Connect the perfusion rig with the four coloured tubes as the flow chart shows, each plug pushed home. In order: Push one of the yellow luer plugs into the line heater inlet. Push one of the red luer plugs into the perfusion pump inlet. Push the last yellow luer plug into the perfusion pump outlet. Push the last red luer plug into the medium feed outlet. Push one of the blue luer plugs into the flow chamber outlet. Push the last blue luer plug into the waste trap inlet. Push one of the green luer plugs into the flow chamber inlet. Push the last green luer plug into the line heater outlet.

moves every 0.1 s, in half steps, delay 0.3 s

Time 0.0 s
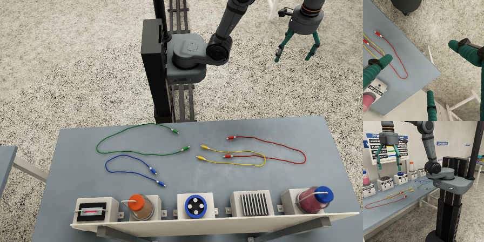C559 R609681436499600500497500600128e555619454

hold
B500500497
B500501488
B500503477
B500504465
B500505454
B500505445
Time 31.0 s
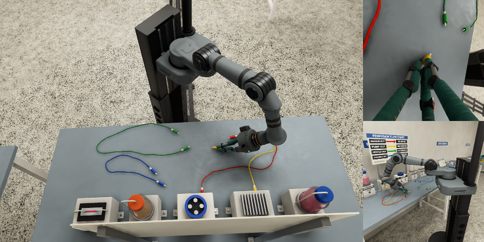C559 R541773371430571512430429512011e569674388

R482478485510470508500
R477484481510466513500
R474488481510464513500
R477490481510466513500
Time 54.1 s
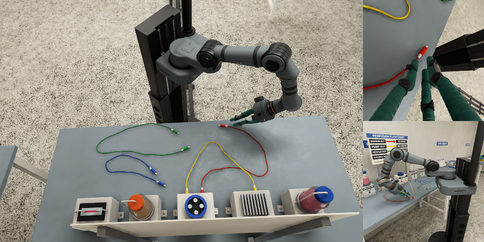C559 R561765405430571510430429510022e586662413

R456528496
R462530495
R477526497
R493522500
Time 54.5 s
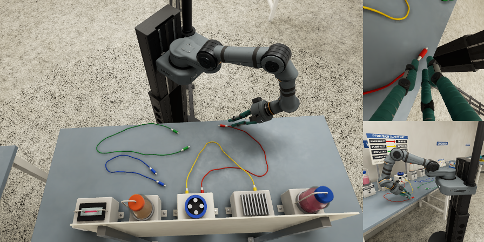C559 R558767405430571510430429510022e585663411

R500516500
R500510500
hold
hold
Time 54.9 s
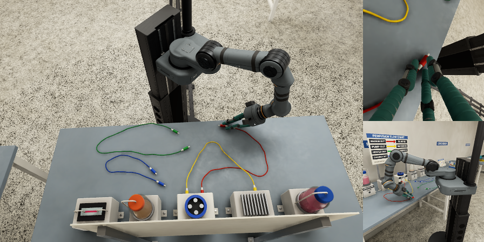C559 R552773404430571510430429510022e584666408

R500508500500498500488
hold
hold
hold
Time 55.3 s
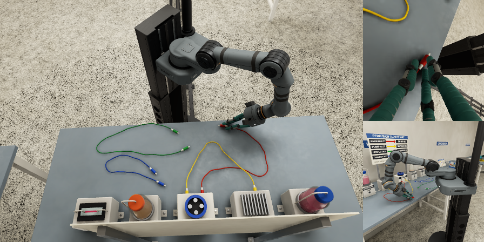C559 R552773404430570510430429510022e585667408

hold
hold
R498504497499500498500
hold
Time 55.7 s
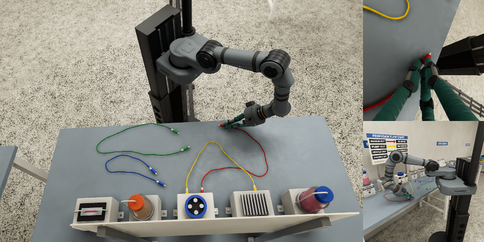C559 R552774405430570510430429510011e585667409

hold
R501488495500498500489
R508472490499494498500
R520462479498484497500
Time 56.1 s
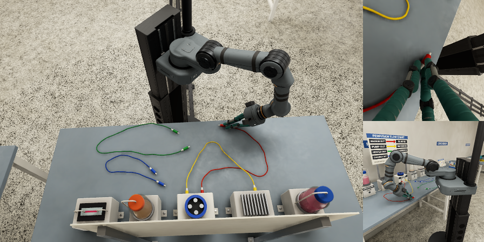C559 R552774405430571510430429510011e585667409

R531460467498474497500
R540466457496466498500
R544476450496462498500
R545482447496462498500
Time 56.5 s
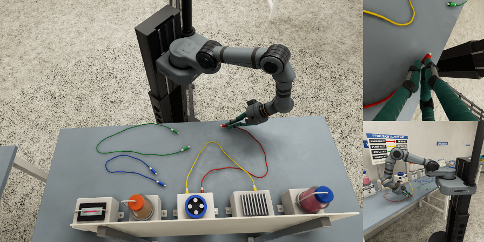C559 R554769402431572505428431506010e584662411

R545486447496462498500
R545490447496462498500
R548492448496460498500
R548494448496460498500
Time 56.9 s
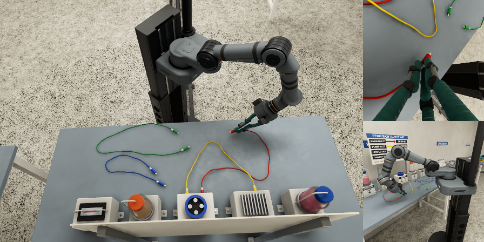C559 R565762390434574483428432486010e585658416

R549494447496462498500
R548496445496462498500
R550498444497462499500
R552496443497460499500
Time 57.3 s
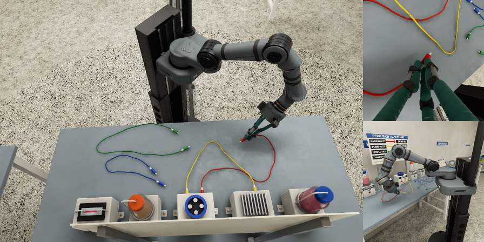C559 R574761380442574466433433469010e586657419

R554496442497460499500
R554496442499462498500
R553498440499462498500
R553498440497460499500
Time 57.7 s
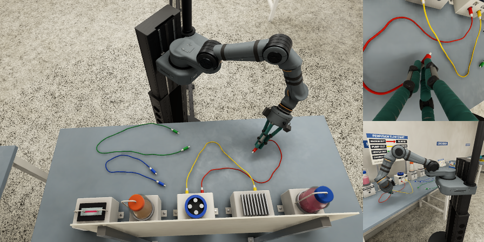C559 R586760366457574448446433450010e587658419

R554500442497460499500
R556502445497462499500
R554506446498462501500
R554510446498460501500
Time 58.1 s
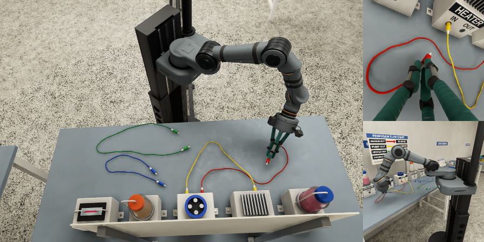C559 R598759353474573437463432437010e585658416

R552512447498460501500
R547514446497464499500
R542514446497470499500
R529512452498480501500
